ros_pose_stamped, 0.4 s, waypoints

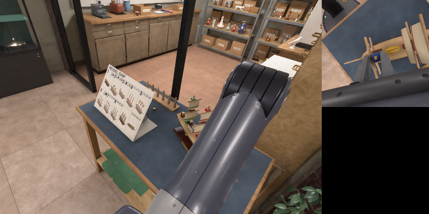R 598 105 1039, -35 20 -91, 39 92 5, 23. Base. Camera 38 -25 1506, 59 52 -62, 70 -71 8
pose: {position: {x: 0.5981, y: 0.1055, z: 1.0391}, orientation: {x: -0.187, y: -0.960, z: -0.065, w: 0.196}}
gripper: {position: 0.0228}
base: {forward: 0.0000, left: 0.0000, turn_left: 0.000}

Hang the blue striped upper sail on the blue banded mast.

pose: {position: {x: 0.5969, y: 0.1061, z: 1.0340}, orientation: {x: -0.187, y: -0.960, z: -0.064, w: 0.196}}
gripper: {position: 0.0000}
base: {forward: 0.0000, left: 0.0001, turn_left: 0.000}
